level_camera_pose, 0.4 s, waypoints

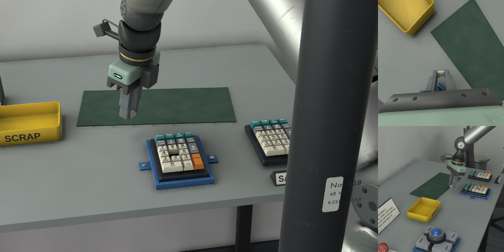R -119 583 1039, -16 98 11, 48 -2 87, 18. Camera 647, 0 51 86, 100 0 0
R470646510484598511548498587018

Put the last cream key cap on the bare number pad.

R487646489477597499499500600013
